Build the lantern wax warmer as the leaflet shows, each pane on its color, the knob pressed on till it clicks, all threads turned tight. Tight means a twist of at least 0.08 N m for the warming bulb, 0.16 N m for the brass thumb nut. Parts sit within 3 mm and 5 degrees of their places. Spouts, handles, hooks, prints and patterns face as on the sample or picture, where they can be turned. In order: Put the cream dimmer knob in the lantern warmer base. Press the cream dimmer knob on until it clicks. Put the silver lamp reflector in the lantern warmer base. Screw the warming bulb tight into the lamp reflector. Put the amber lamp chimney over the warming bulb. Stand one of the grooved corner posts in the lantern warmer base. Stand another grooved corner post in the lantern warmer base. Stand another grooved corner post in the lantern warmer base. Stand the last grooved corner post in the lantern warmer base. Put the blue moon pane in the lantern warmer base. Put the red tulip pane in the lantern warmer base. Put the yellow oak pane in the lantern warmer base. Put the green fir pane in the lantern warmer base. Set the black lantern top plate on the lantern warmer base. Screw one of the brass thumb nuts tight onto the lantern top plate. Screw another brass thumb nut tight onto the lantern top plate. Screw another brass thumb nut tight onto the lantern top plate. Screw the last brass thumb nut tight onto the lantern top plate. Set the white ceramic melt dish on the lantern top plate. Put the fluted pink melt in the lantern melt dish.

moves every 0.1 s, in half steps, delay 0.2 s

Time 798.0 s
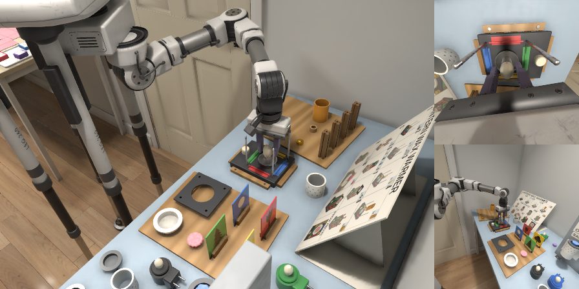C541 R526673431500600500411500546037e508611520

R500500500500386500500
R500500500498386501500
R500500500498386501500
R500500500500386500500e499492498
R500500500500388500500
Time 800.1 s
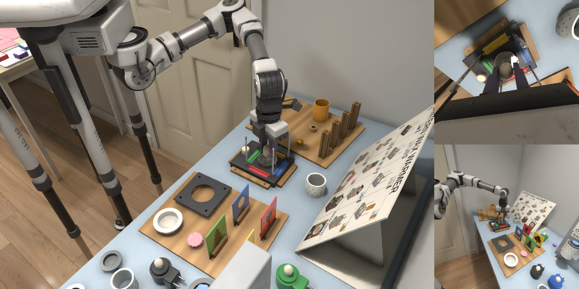C541 R526673431501600500554499416029e507601519

hold
R500500500500500500496
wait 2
R500500500500546500500
R500500500500590500500
R500500500500612500500e504526505
R500500500500612500500
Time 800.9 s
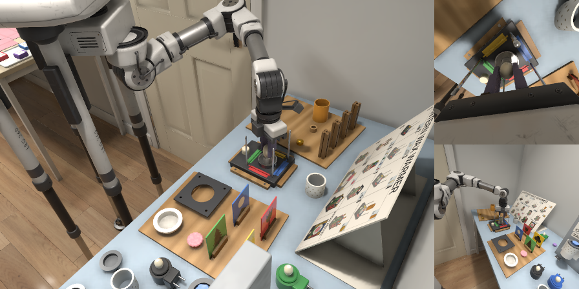C541 R526673431501600500536500407026e507601519

R500500500500614500500
R500500500500614500500
R500500500500614500500
R500500500500614500500
R501500502500614500500
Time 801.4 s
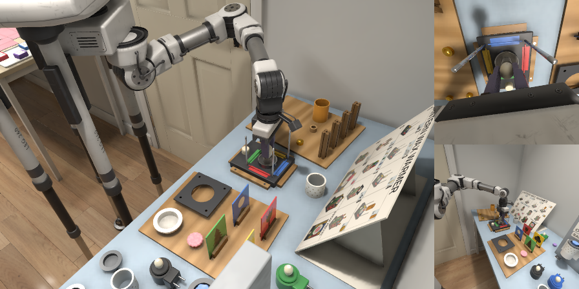C541 R526673431500600500441500419026e508607520

R501500502500614500500
R501500502500614497500
R501500502500614497500
R501500502500614500500
R501500502500614500500
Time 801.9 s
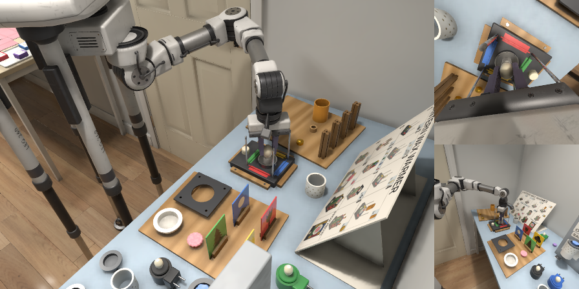C541 R526673431500600500400500506026e508610520

R501500502500614497500
R501500502500614497500
R501500502502614499500e501514502
R503500500500614500500
R503500500500614500500
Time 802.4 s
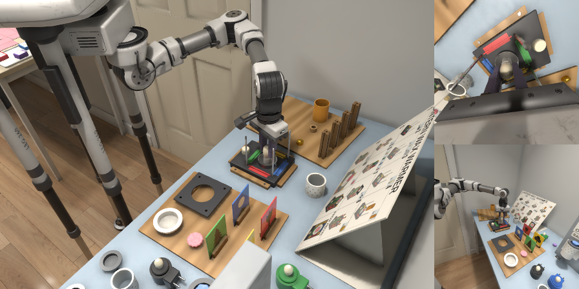C541 R526673431500600500452500588026e508612520

R503500500499614498500
R503500500499614498500
R503500500499612498500
R503500500499612498500
R503500500499606498511
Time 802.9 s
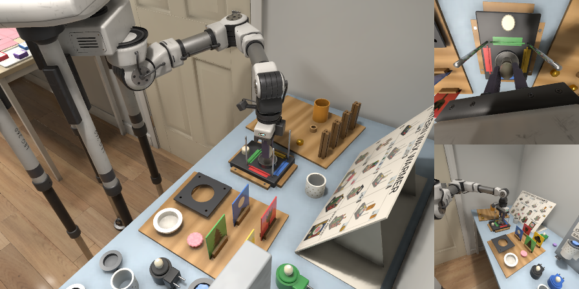C541 R526673431500600500539500592026e508615520

R503500500499570498500
hold
R503500500499506498500
R502500499500500500500
hold
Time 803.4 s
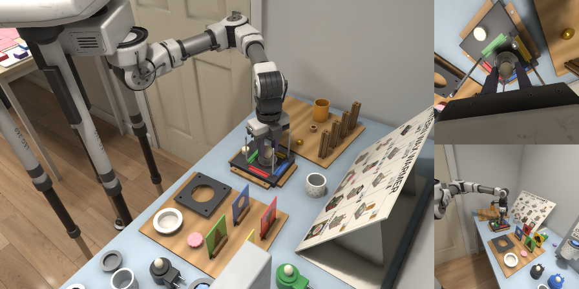C541 R526673431500600500589500545037e508616520

hold
hold
R500500500500456500500
R500500500500414500500
R500500500500392500500e500498500
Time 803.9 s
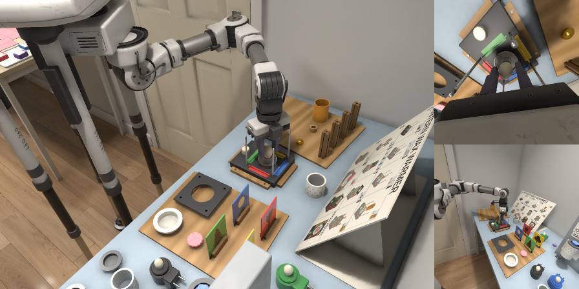C541 R526673431500600500589500546037e508616520

R500500500500390500500
R500500500500390500500
R500500500500390500500
R498500501498390501500
R498500501498390501500
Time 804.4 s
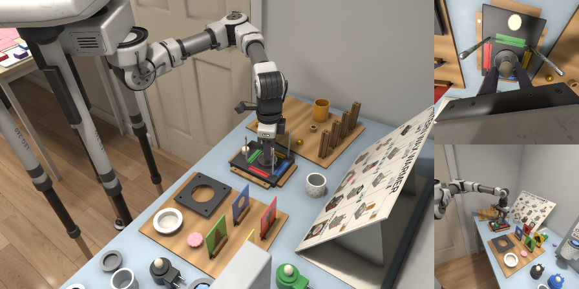C541 R526673431501600500514500599037e508614520

R500500500500390500500e500496500
R500500500500388500500
R500500500500388500500
R500500500498390501500
R499500498498390501500
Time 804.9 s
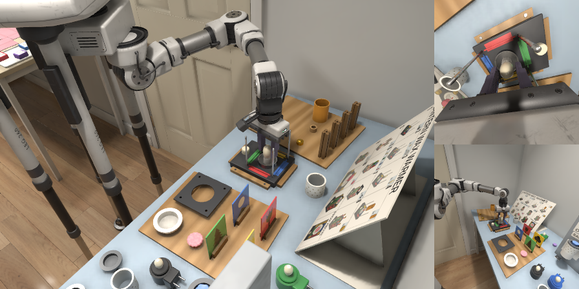C541 R526673431501600500426501567037e508613520

R500500500500390500500
R500500500500390500500
R500500500500390500500e500494497
R500500500500390500500
R500500500500390500500
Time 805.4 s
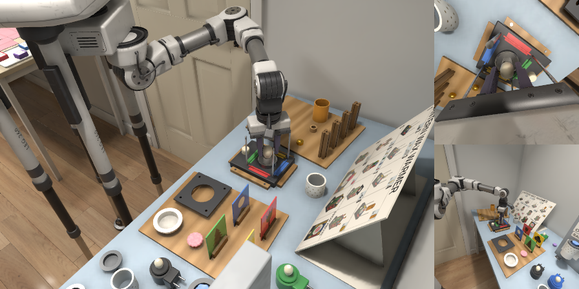C541 R526673431501600500403501477037e508609520

R500500500498390501500
R500500500498388501500
R500500500500388500500
R500500500500390500500
R500500500500390500500e499490498
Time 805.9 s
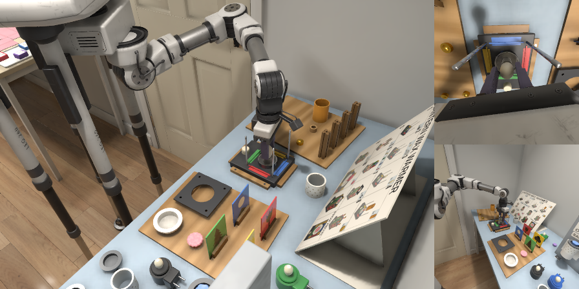C541 R526673431500600500465500406037e508607520

R501500502500390500500
R500500500500390500500
R500500500500396500500
R499500498500432500500
R500500500
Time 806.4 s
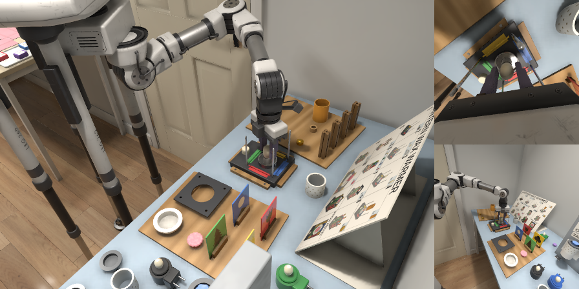C541 R526673431501600500557499418037e507603519

hold
R501500502500500500496
R500500500
hold
hold
hold
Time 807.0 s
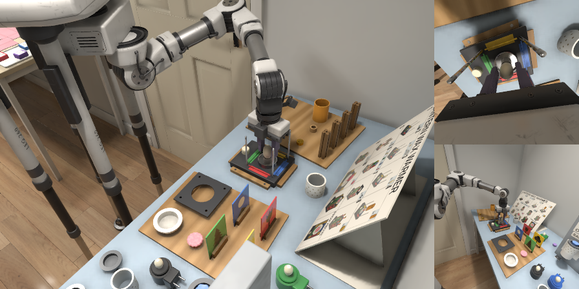C541 R526673431501600500573499432037e507601519

R500500500500500500496
hold
R500500500500500500496
hold
R500500500500500500496
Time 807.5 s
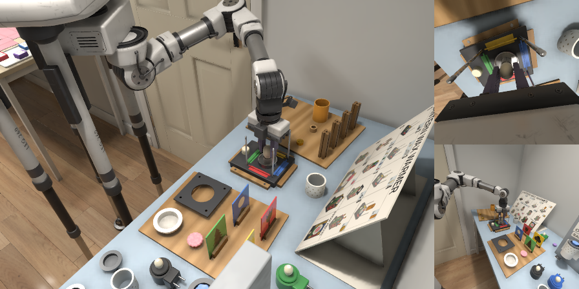C541 R526673431501600500573499432027e507601519

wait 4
R500500500500546500500
R500500500500590500500
R500500500500612500500
R500500500500612500500e502522503
R500500500500614500500
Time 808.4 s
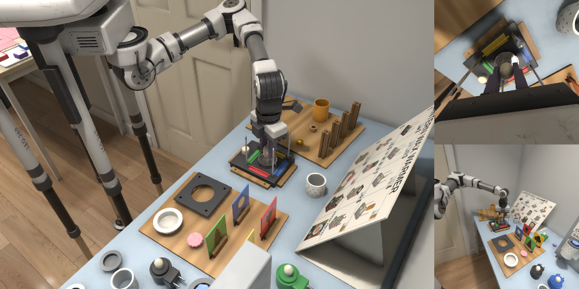C541 R526673431501600500541500409027e507602519

R500500500500614500500
R500500500500614500500
R501500502500614500500
R501500502500614500500
R501500502502614499500
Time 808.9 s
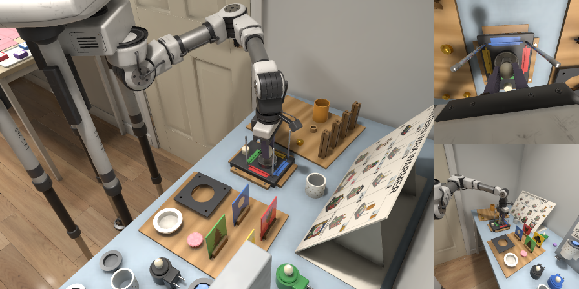C541 R526673431500600500445500417027e508607520

R501500502502614499500
R501500502500614500500
R501500502500614500500
R501500502500614497500
R501500502500614497500
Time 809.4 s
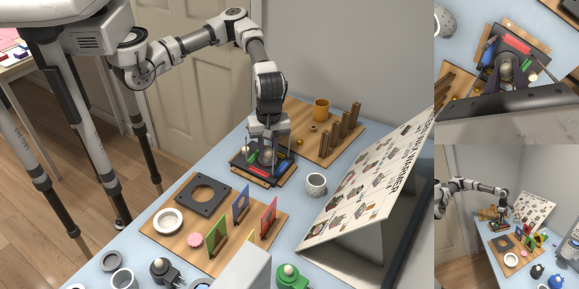C541 R526674431500600500400500502027e508610520

R501500502502614499500e501516504
R503500500500614500500
R503500500500614500500
R503500500499614498500
R503500500500614497500
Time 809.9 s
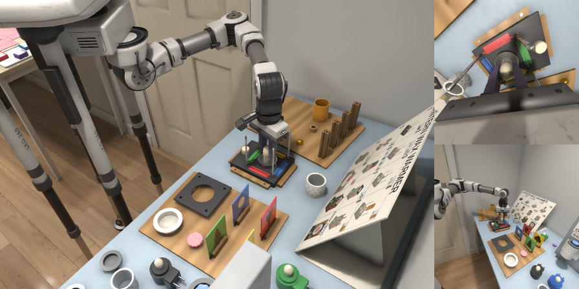C541 R526674431500600500440500580027e508613520

R500500500502614499500
R498500501502616499500
R498500501500616500500
R500500500500608500500
R501500502500570500500
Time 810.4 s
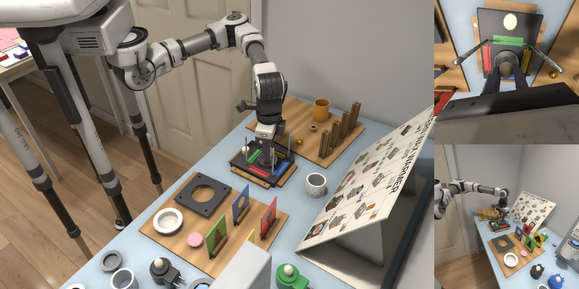C541 R526674431501600500534500594027e508615520

R501500502500530500500
hold
R501500502502502499506
R501500502502504499500
R501500502502520499500
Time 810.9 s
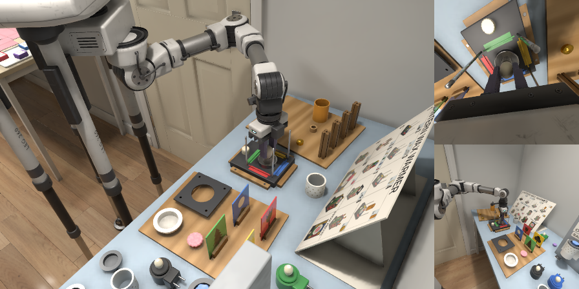C541 R526674431500600499576500565026e508616520

R501500502500534500500
R500500503500528500500
hold
hold
hold
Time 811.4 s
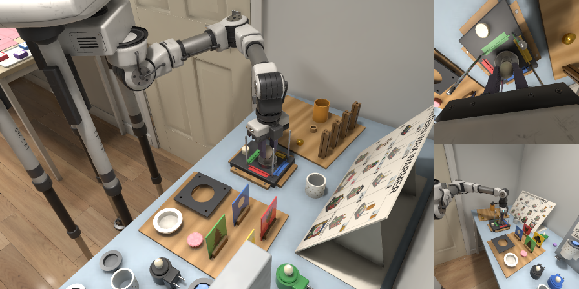C541 R526674431501600499586500551027e508616520

hold
R501500502502520499500
R501500502502536499500
R501500502502530499500
R501500502500514500500
hold
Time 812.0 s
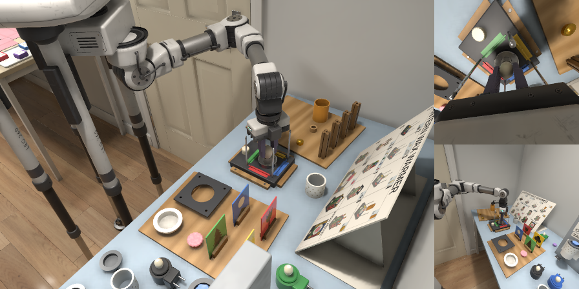C541 R526674431501600499593499538027e508616520

hold
hold
R501500502501500502510
hold
hold
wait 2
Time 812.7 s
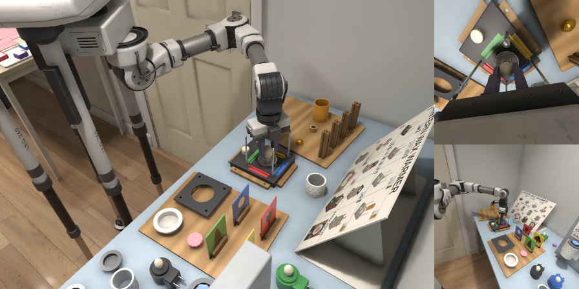C541 R526674431500600499594500535027e508616520

hold
hold
hold
R500500500500460500500e500500500
R500500500500418500500
R500500500500398500500
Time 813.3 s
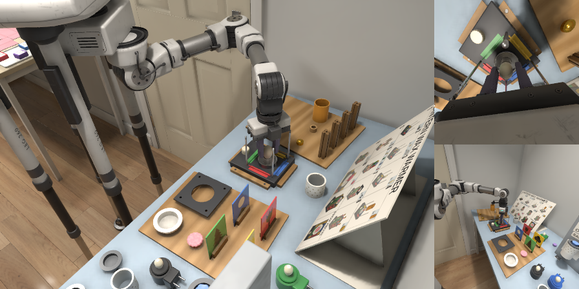C541 R526674431500600500593500536037e508616520

R500500500500396500500e500498500
R500500500500396500500
R500500500500396500500
R500500500500396500500
R500500500500396500500
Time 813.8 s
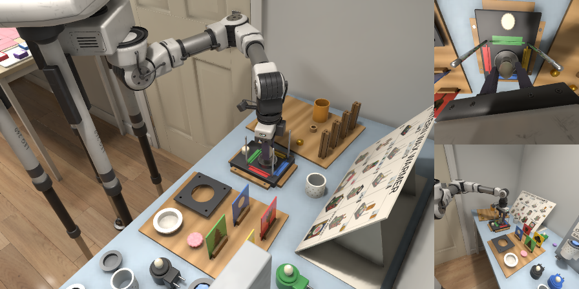C541 R526674431501600500530500595037e508615520

R500500500500396500500
R500500500498396501500e498498504
R500500500498396501500
R498500501498396501500
R500500500500396500500
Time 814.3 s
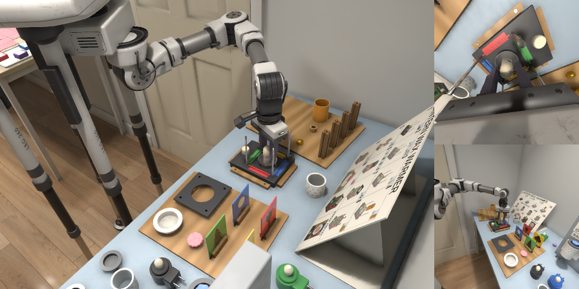C541 R526674431501600500450501587037e508613520

R500500500500396500500
R500500500500398500500e500496500
R500500500500404500500
R500500500500436500500
hold
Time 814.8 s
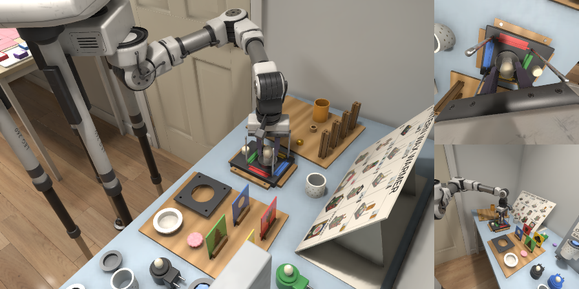C541 R526674431501600500400501505037e508611520

hold
R500500500500500500496
hold
hold
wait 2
R500500500500500500496
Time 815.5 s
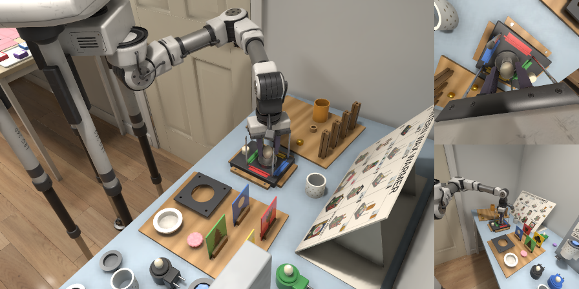C541 R526674431501600500401501485033e508610520

hold
R500500500500500500496
hold
R501500502500500500496
hold
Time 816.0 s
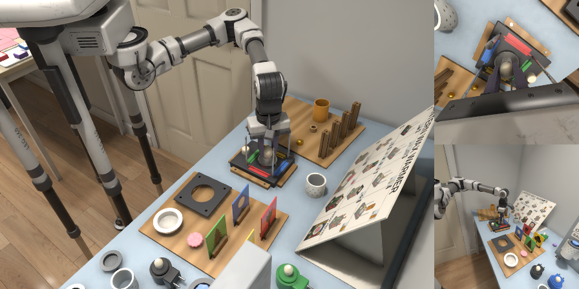C541 R526674431501600500401501485027e508610520

R501500502500500500496
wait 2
R502500499500542500500
R502500499500582500500
R501500502500604500500
R501500502502606499500
R503500500500606497500
R503500500499606498500
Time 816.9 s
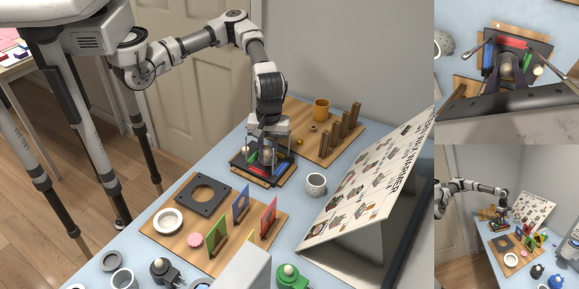C541 R526674431500600500404500529027e508612520

R503500500500606500500
R502500499501608502500
R499500498500608500500
R497500500500608500506
R498500501500606500500
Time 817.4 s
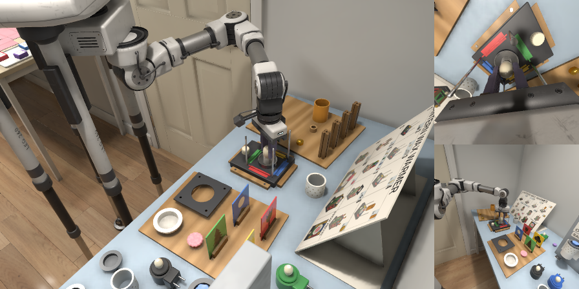C541 R527674431500600500465500594028e508613520

R498500501502606499506
R500500500500606500500e502514499
R500500500500600500500
R501500502500566500500
hold
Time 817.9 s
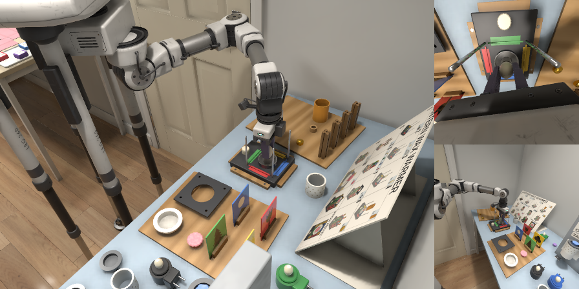C541 R526674431500600500554500584027e508615520

hold
R501500502502502499506
hold
hold
R501500502499518498500
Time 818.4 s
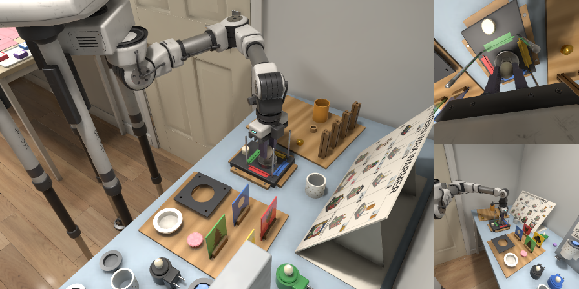C541 R526674431500600500576500565026e509616520

R501500502499536498500
R501500502500530500500
hold
hold
hold
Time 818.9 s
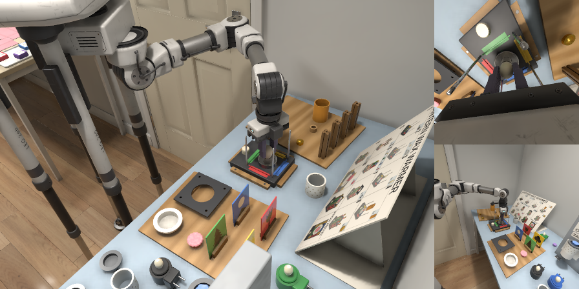C541 R526674431501600499585500552027e508616520

hold
R501500502500520500500
R501500502500538500500
R501500502502532499500
hold
hold
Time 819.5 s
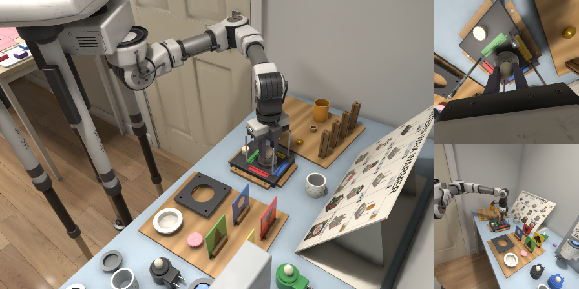C541 R526674431500600499592500540027e508617520

hold
hold
R501500502500500500510
hold
hold
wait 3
